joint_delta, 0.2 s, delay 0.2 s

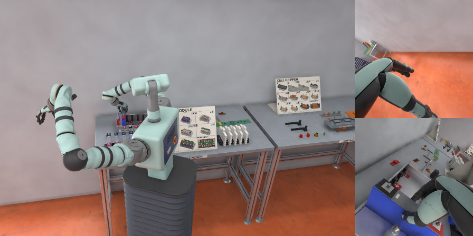R joints 86 69 -107 71 -128 118 -45, 455 -511 133, 10 -21 -97, -89 -45 0, 12, tips 12 23 104, 12 57 105, 5 38 53. L joints 111 92 -57 107 141 -120 85, 400 298 527, 1 0 -100, -100 0 -1, 81, tips 13 10 103, 18 -89 104, 3 -90 105. Torso joints 316. Base. Camera -461 1245 1287, 23 -82 -52, -95 -30 4

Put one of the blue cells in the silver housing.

R484490505483503486504488t502518494i503482494m500500501 L499501500501500501499500 B500500500
